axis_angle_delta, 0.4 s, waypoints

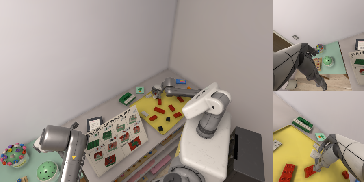R 436 -548 891, -1 0 -100, 92 -38 0, 13, tips 16 30 122, 18 71 124, 7 48 67, -11 46 60. L 606 297 1238, 0 0 -100, -100 0 0, 104, tips 9 10 133, 25 -112 135, 6 -113 135, -11 -113 131. Base. Camera 132 458 1913, 32 -66 -68, -90 -43 -1

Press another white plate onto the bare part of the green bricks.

right position: 0.0 -0.1 -0.1; rotation: 0.67 -0.73 0.10 0.1; gripper: 0.0; thumb: 0.1 1.1 -0.4; index: 0.2 -1.1 -0.4; middle: 0.0 0.0 0.0; ring: 0.0 0.0 0.0
left position: 0.0 -0.1 0.0; rotation: 0.97 0.24 0.05 0.2
base: 0.0 0.0 0.8
